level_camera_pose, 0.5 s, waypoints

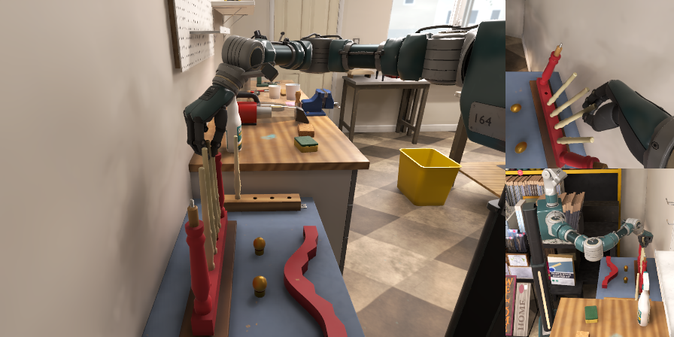R -98 228 596, -6 100 -2, -73 -6 -68, 1, tips 15 37 124, 24 58 125, 6 50 125, -10 42 56, -22 41 51. Base. Camera 1295, -1 41 91, 100 1 0
R476557399494600498427494432001t500500500i500500500m500500500r500500500l500500500 B500500500

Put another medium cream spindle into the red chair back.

R476560399494600498427494432000t502506498i499494498
